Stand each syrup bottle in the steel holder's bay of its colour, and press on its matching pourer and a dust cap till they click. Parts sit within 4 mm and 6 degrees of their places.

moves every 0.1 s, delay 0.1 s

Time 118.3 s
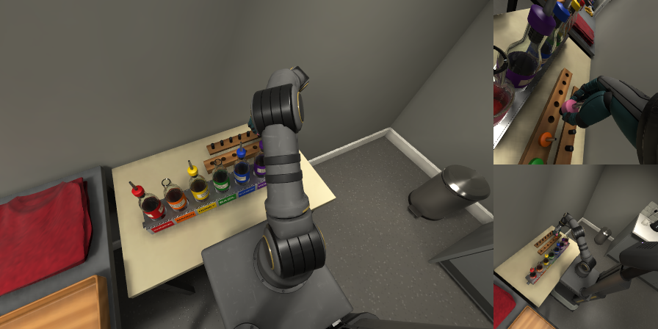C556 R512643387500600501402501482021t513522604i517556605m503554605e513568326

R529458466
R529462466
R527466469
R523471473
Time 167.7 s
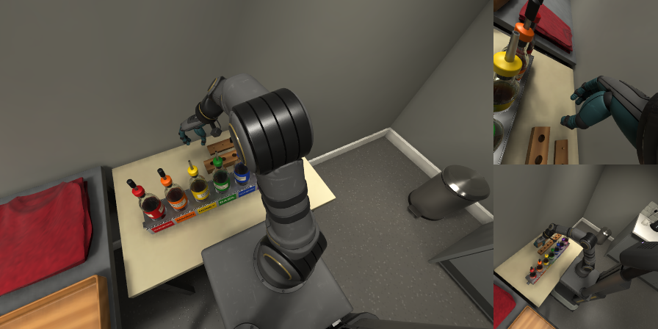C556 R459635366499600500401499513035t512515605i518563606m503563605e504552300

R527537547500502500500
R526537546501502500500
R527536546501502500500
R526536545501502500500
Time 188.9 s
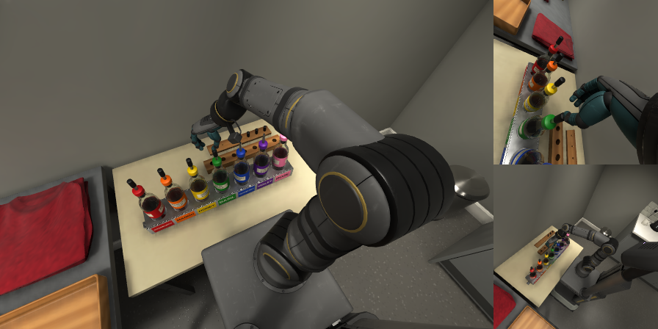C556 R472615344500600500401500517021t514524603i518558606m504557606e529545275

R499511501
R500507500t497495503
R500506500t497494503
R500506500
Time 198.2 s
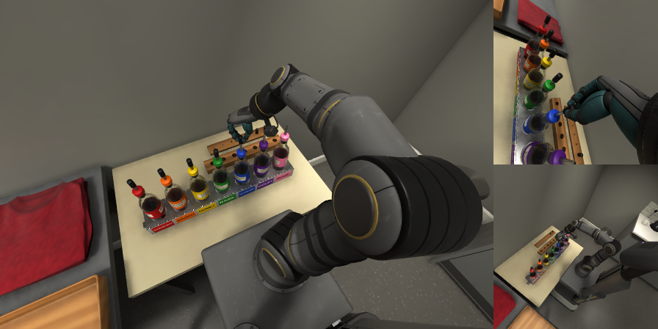C556 R494614350499600500406499534006t512528604i518547605m503547605e533546271

hold
R500501501
hold
hold
R500504501t501508498i500494498m500498499
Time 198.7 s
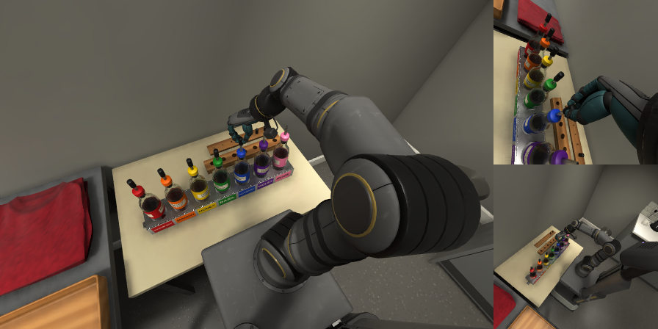C556 R494615350499600500406499534006t512528604i518547605m503547605e533546271

R500509501t500503499i500498499m500499499
R500509501t500499500i500501500m500501500
R500506501t500499500m500501500
R500501501t500498500i500502500m500502500
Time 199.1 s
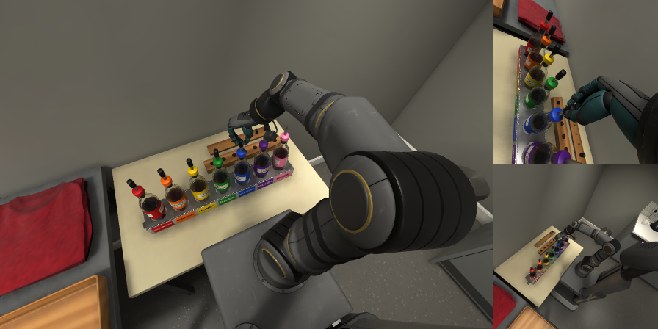C556 R494618350499600500406499534009t512526605i518548606m503548605e532546272

R500498500t500498500i500502500m500503500
R500493500t501494500i500508500m500507500
R500489501t501494500i500509500m500508500
R497488503t501497500
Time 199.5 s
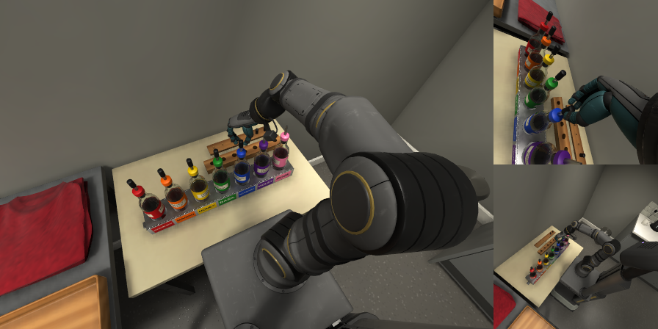C556 R494617350499600500406499534017t512523605i518553606m503553605e532546271

R494489504
R490493506
R489498506
R491503505
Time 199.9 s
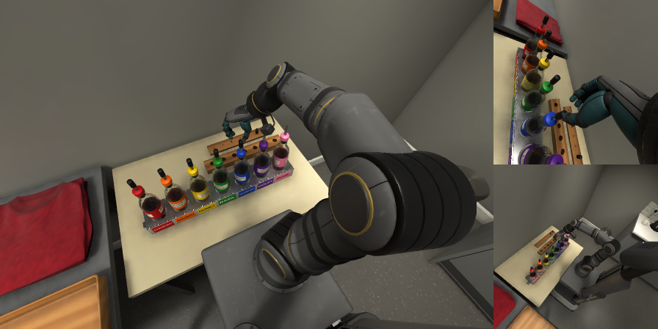C556 R491613352499600500406499534024t513521605i518558606m503557605e531546272

R495507503
R498509501
R500511501
R500514501m500501500
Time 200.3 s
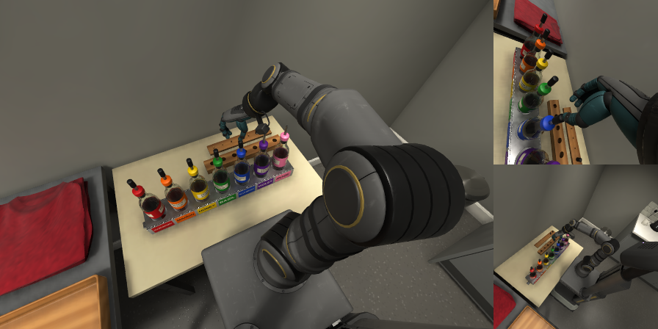C556 R490615353499600500406499534024t513521604i518558606m503557605e530546274

R499516501
R499516501t499499501
hold
R499516501500499501500
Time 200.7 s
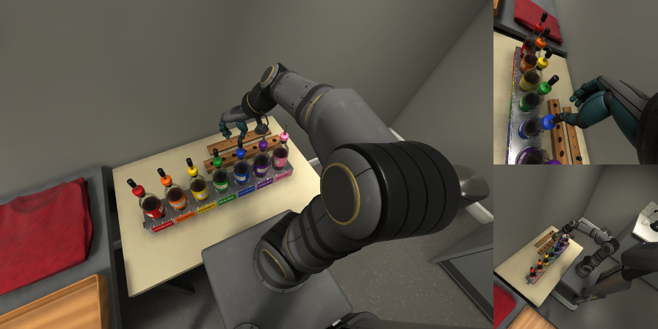C556 R490615353500600500406500535023t514522603i518558606m503558605e530545275

Rt498498502
R499511500
R499507500t497497502
hold
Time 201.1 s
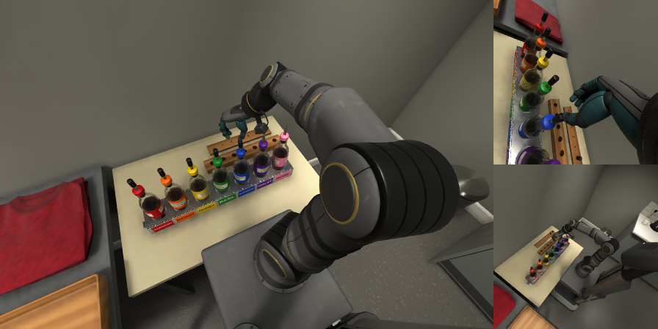C556 R490615353501600499406501534024t513521604i518558606m503558605e530545275

R500507501
hold
hold
R501496501t498497500i500502500m500502500
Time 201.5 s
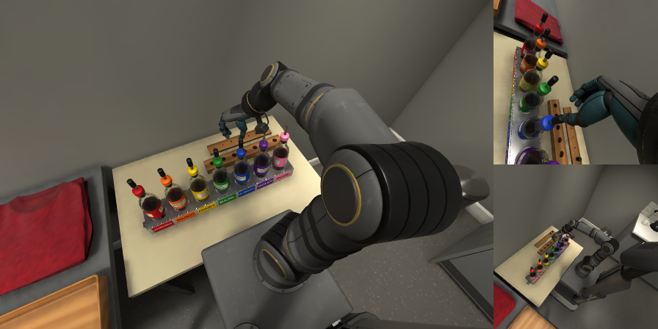C556 R490614353500600500406500534025t513520605i518558606m503558605e530545274

R502487504500501501500t498493500i500505500m500505500
R505486516500502501500t498492500
R509495529501503501500t501497500
R512516541500505500500t502500499
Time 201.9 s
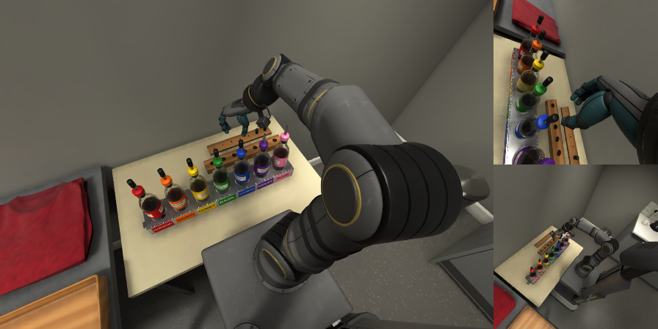C556 R491611357499600500407500536036t511514605i518563606m503563605e528545276

R513532546500506500500t502502499
R514543548500507500500
R515546548501508500500
R515546549501509500500
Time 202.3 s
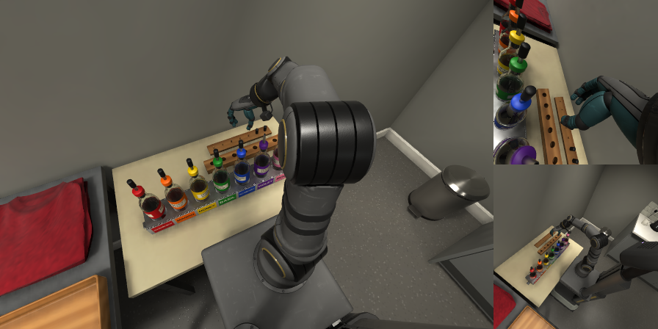C556 R495622371499600499409500542035t513516604i518563606m503563605e520546288

R515546548501509500500
R515546548501509500500
R515546548501509500500
R515546548500509500500
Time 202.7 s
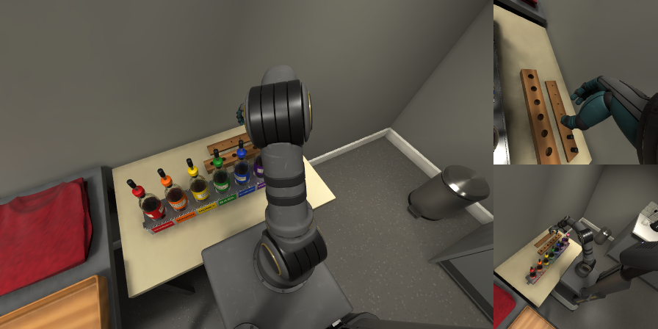C556 R501638388499600499414500551034t513516604i518563606m503563605e510554308

R514546548500509500500
R514545547501508500500
R513543545501507500500e503546539
R513538541501506500500
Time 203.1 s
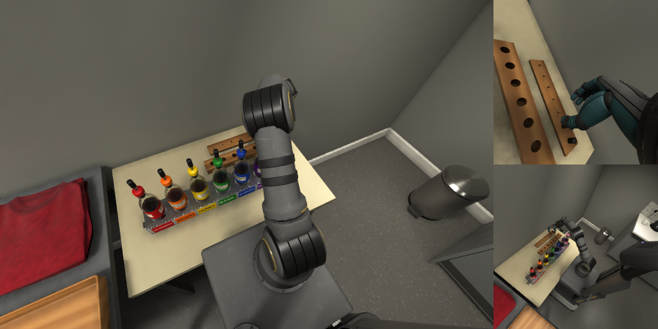C556 R506654405500600499420500560034t513516604i518563606m503563605e509568325

R510533534
R507527523501503501500
R503522513
R502514505
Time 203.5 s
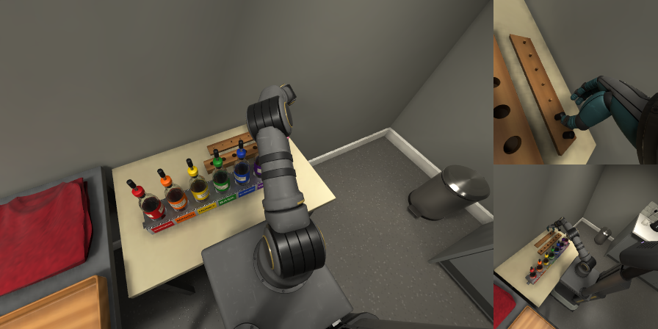C556 R509667416499600499423500564034t513516604i518563606m503563605e512584336

R500506502
hold
hold
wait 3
R500499499
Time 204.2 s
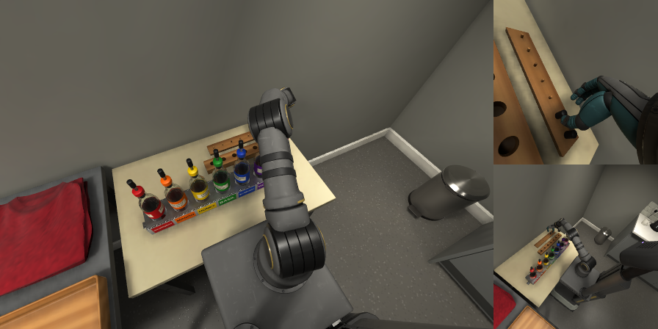C556 R509669417499600500423499564034t513516604i518563606m503563605e512585336

hold
hold
hold
R502506500t500502500i500496499m500498500
R503513500t500504500i500494499m500496500
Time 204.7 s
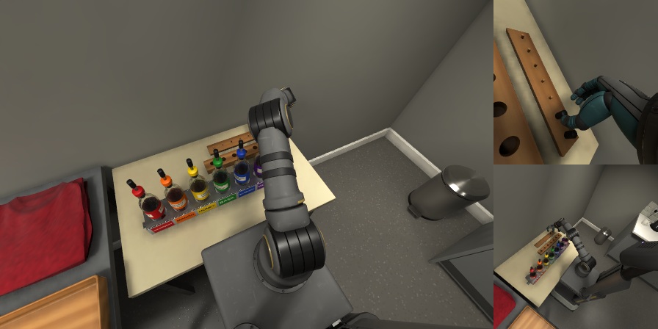C556 R509668417499600500423499564034t513516604i518563606m503563605e512585336

R503518501i500495500m500496500
R502517501t500504500i500496500m500496500
R501513501t500503500i500496500m500496500
R500508500t500503500i500496500m500496500
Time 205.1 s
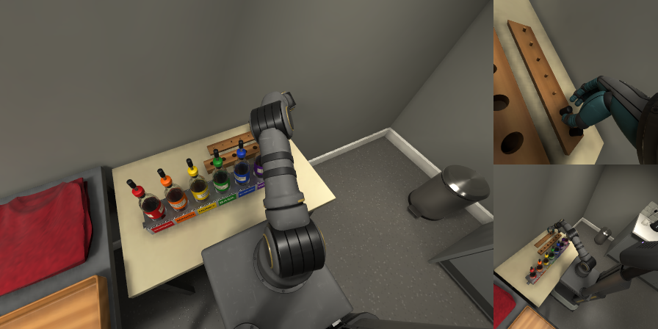C556 R510674417499600500423499564026t513520604i518557605m503559605e513588338

Rt500504500i500496500m500496500
Ri500496500m500496500
Rt500504500i500496500m500496500
Rt500504500i500496500m500495500
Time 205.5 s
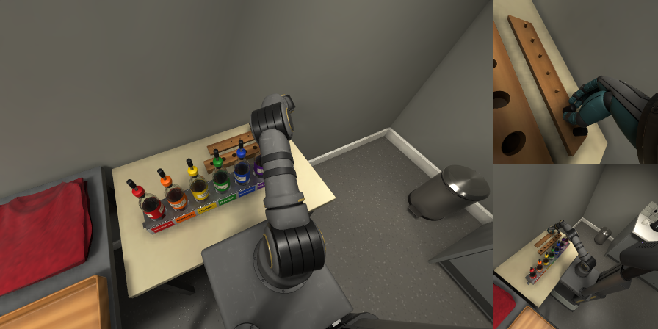C556 R510676417499600500423499564016t513524604i518552605m503553605e513589338

Rt500504500i500496500m500495500
Rt500504500i500495500m500495500
Rt500504500i500495500m500495500
Rt500499500i500501500m500495500
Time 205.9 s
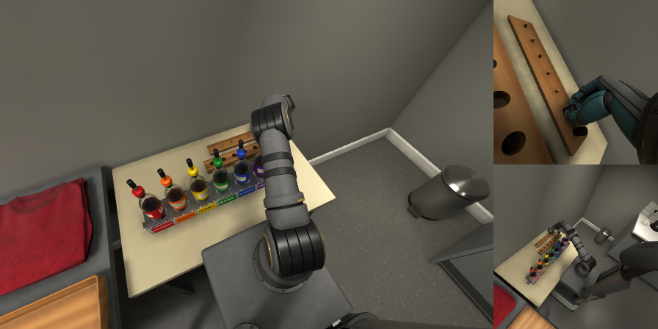C556 R510676417499600500423499564008t513527605i518548606m503548605e513589338

Rt500503499i499498499m500500499
R501499500t500508498i499495498m501500499
R501494500t500510497i499494498m501500499
R501487500i500494498m500498499
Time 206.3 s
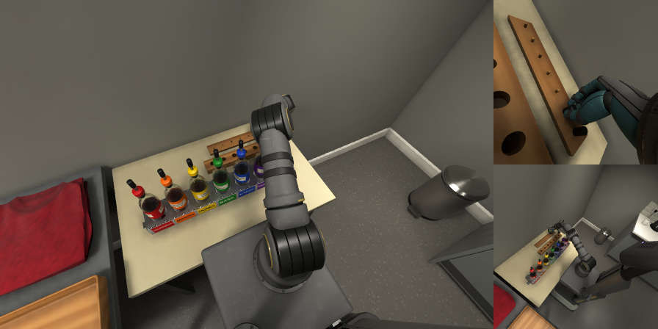C556 R510676417499600500423499564007t513527605i518547605m503547605e513589338

R500477498m500497499
R500470495t501507498
R500463485e491469484
R501461473500499500500
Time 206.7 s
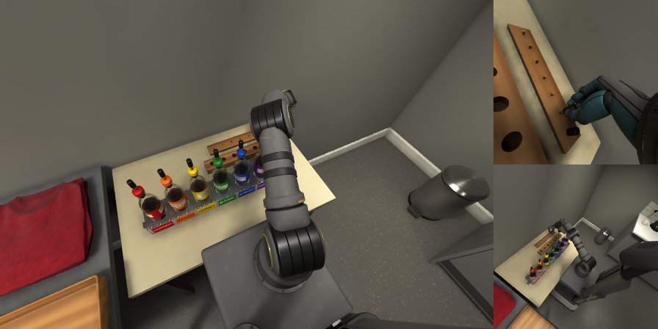C556 R510667416499600500423499564006t513529604i518547605m503547605e512582335

R502458463t501508498i499494498
R502456458500498500500t501509497i499493497m500496498
R502455456499498500500t501510497
R502455455499497500500i499493497
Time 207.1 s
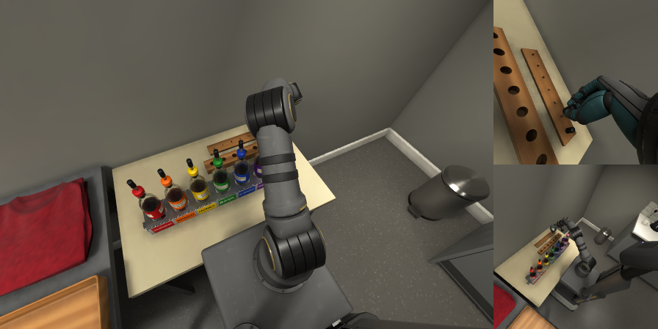C556 R511652403499600501422499563006t513528604i518546605m503547605e510566323

R502456455
R502456456499497500500
R502456456
R502455456499497499500
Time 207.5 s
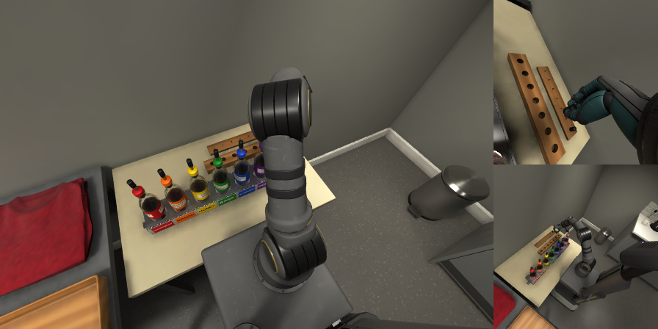C556 R511637387499600501420499561005t513528604i517546605m503547605e514552306

R502455456
R503456456499498500500
R503458459499498500500
R502461462
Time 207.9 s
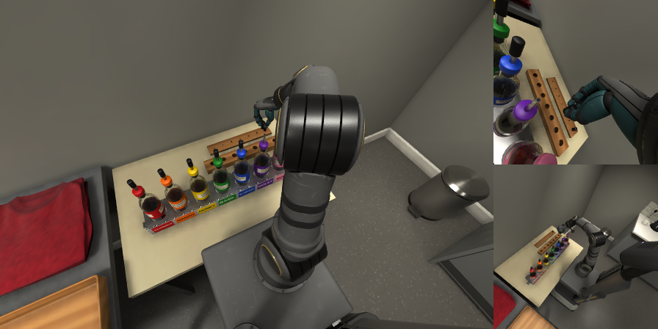C556 R512621371499600500419499559005t513528604i517547605m503547605e524545285

R502467467
R502474473
R501489483
R500501492500499500500
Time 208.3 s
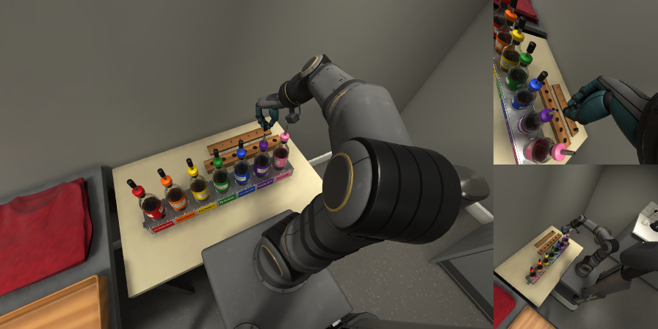C556 R513610360499600500418499558005t513528604i517547605m503547605e532546271

R499507498
hold
R500501501499500500500
hold
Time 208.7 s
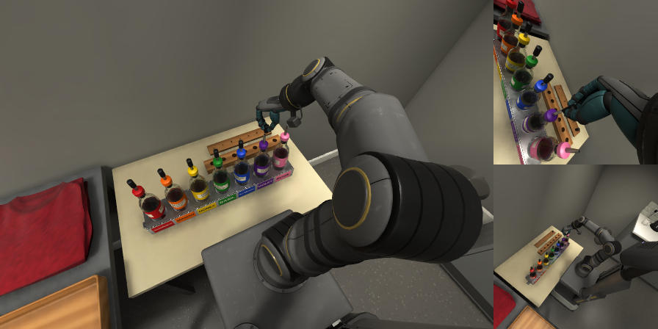C556 R513611358499600500418499557005t513528604i517547605m503547605e532546270

hold
R498502501
R497503501
R496504501
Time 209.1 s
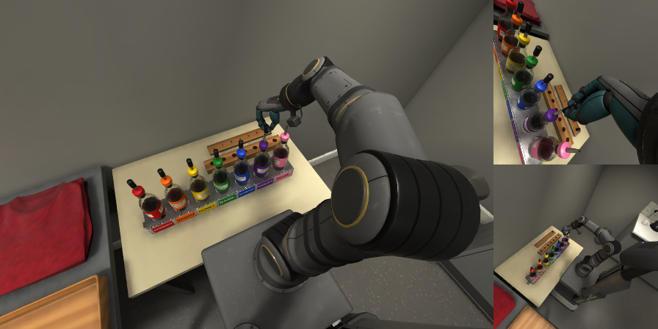C556 R512612358499600500418500557005t513528604i517547605m503547605e532546271

R498504501
R499504501
R500505501
R500507501
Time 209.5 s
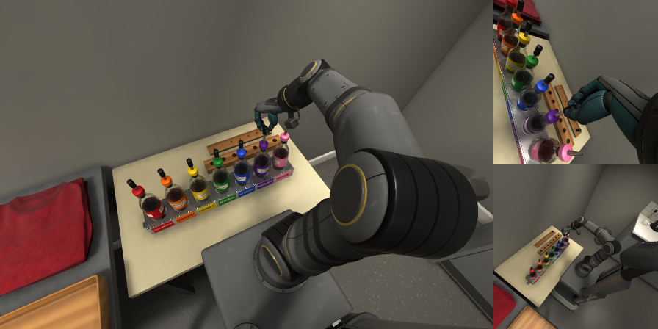C556 R512613359499600500418500557005t513528604i517547605m503547605e532546271

R500508500
hold
hold
hold
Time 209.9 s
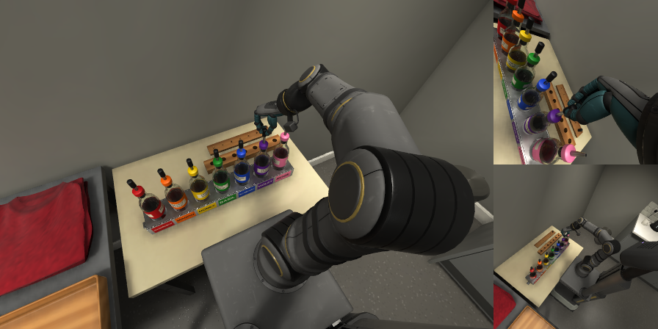C556 R512615358499600500418500557005t513528604i517547605m503547605e532546272

R500500501
hold
R500500502
R500501502
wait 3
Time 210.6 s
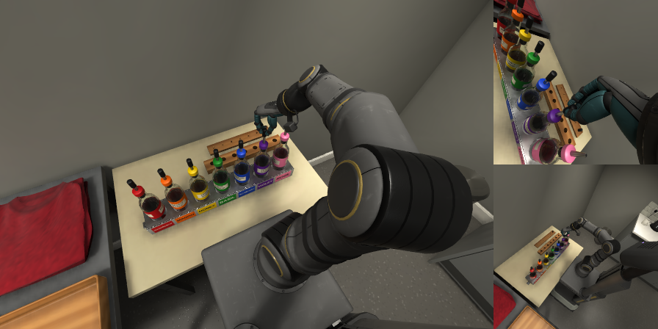C556 R512616359499600500418500557005t513528604i517547605m503547605e531546272

R500505501t501508498i500495499m500497499
R500509501t500503499i500498499m500499499
R500509501t500499500i500500499m500501500
R500505501t500499500i500501500
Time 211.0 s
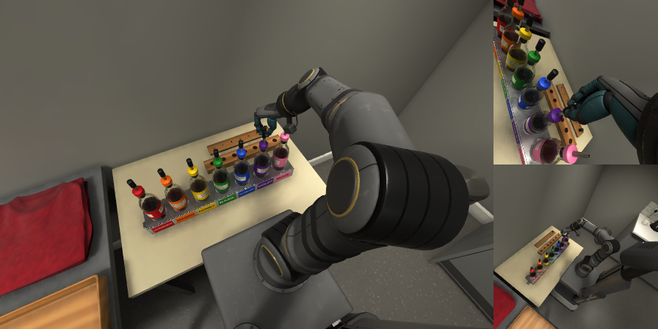C556 R512618359499600499418500557007t513527604i518547605m503547605e531546273

R500501501t500498500i500502500m500502500
R500498501t500498500i500503500m500503500
R500493501t500494500i500507500m500508500
R500489501t500494500i500508500m500509500
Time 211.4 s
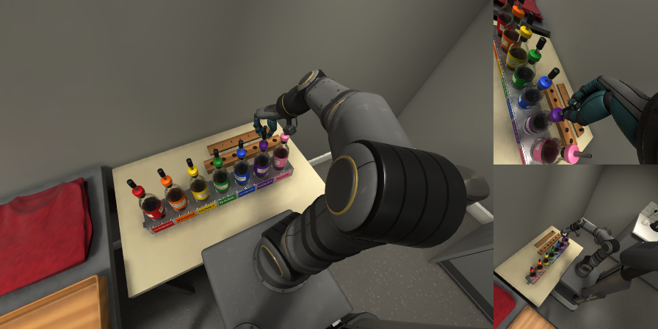C556 R512618359499600499418500557014t513524604i518551605m503551605e531546273

R497487503t500497500
R495489505t500499500
R491493508i500502500
R490498509m501500500
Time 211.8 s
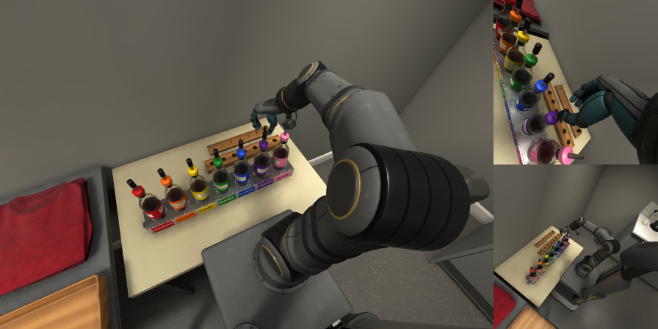C556 R510614360499600500418500557024t513521604i518557605m503558605e531546273

R492503507
R496507504
R499509502
R500511501
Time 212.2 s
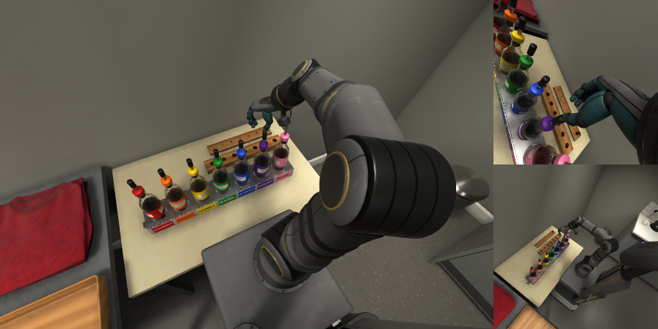C556 R508614362499600500418500557024t513521604i518558605m504558605e530545275

R500514501
R499516501
R499517501
Rt498498501
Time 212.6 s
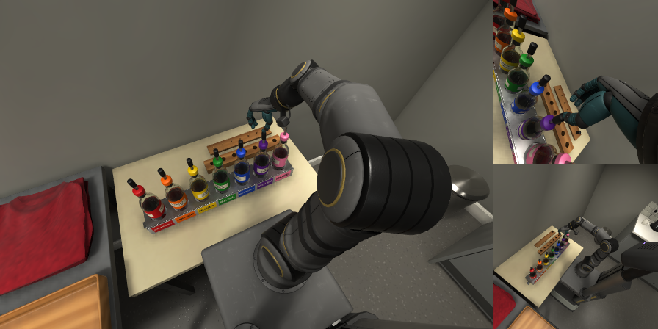C556 R508615363500600500418500558022t514523603i518558605m504558605e529545277

Rt498497502
R500501503500500500500t497493502i500501500m500502500
Rt497491503
Rt497491503i500501500
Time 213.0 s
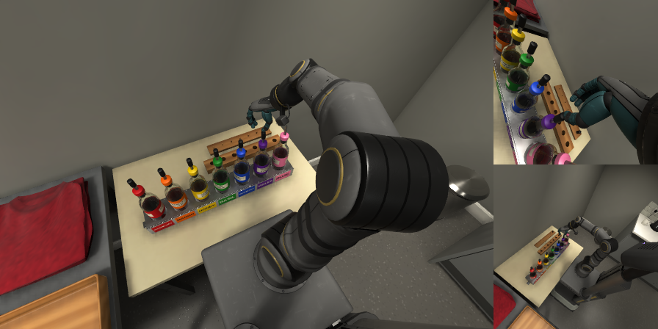C556 R508615363501600499418502558024t513522604i518558605m504559605e529545277

Rt498494501
hold
R500502500t498497500
R500501500t498498500
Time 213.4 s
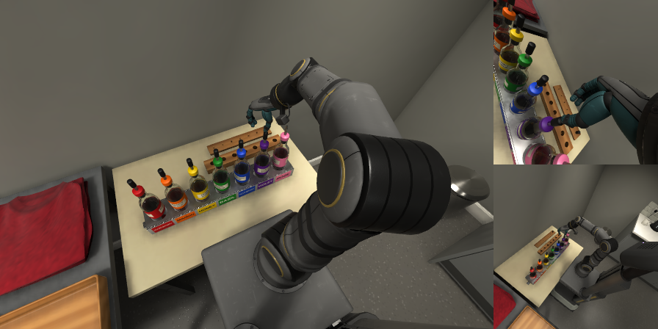C556 R508614363501600499418501558030t513517605i518559605m504560605e529545276

R500500500i500501500
R501496503t499495500i500504500m500503500
R502489507t499495500
R503496516500502500500t501499499m500503500
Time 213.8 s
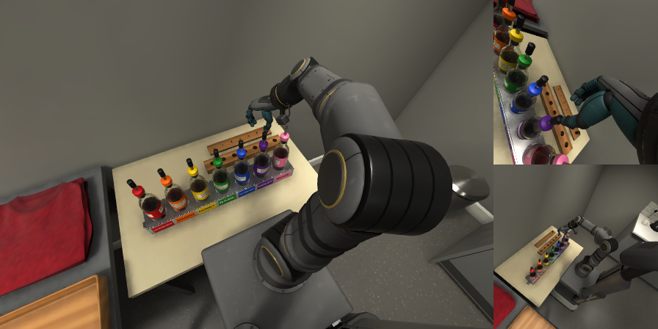C556 R508613363500600499418501558036t511513605i518562605m504562605e529545276

R505513528500503500500t501502499
R507532538500505500500
R508542546500507500500t501501500
R509546548501508500500
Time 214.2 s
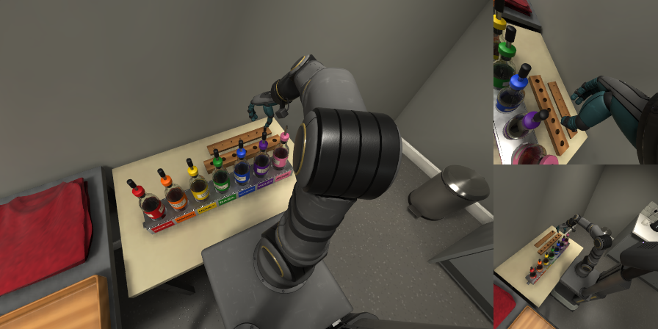C556 R510621375500600499421501562035t512515604i518563605m504563605e520546289

R509547549501509500500
R510548549501510500500
R510547550501510500500
R509547550501510500500
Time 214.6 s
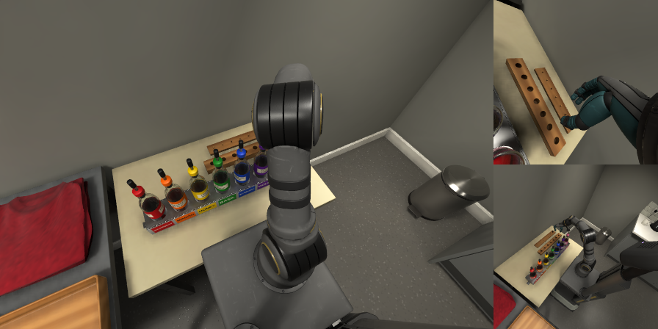C556 R514637392500600499429501570035t513515604i518563605m504563605e512555310

R509547550501510500500
R509547548501510501500
R509546548501509501500
R508542544501507500500
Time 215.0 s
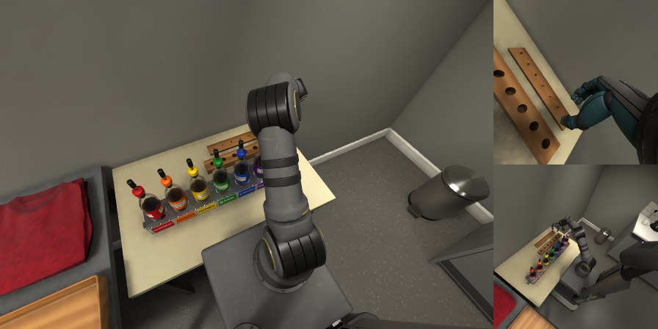C556 R516652407500600499437501577035t513515604i518563605m504563605e511566323

R506537539501506500500
R505530528
R503525517501503500500
R502517508
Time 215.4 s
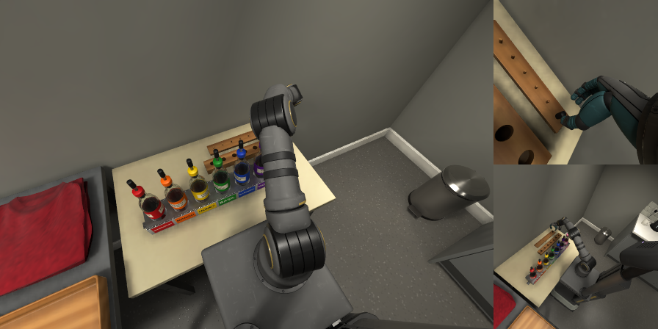C556 R519666420500600499442501581035t513515604i518563605m504563605e514583336

R500509503501501500500
hold
hold
hold
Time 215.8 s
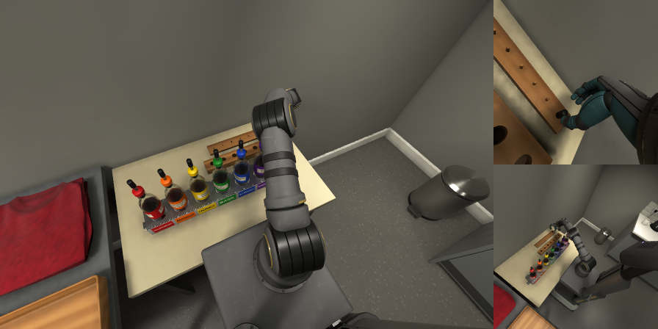C556 R519669421500600500442500582035t513515604i518563605m504563605e514585336

hold
hold
R501499499
hold
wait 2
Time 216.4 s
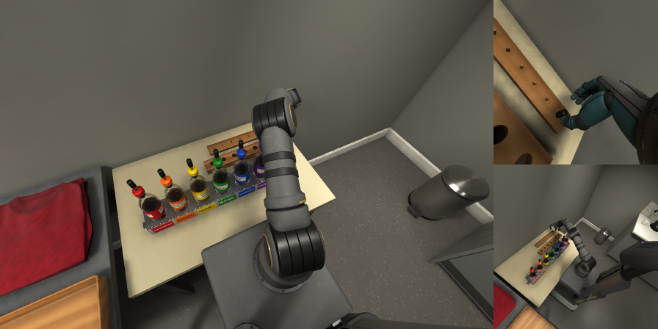C556 R519668421500600500442500582035t513515604i518563605m504563605e514584336

R501506501t500503500i500497500m500497500
R502512502t500505500i500495500m500495500e500510504
R503517502e501513506
R502517501t500504500i500495500m500495500e501512505
R501513500t500504500i500495500m500495500
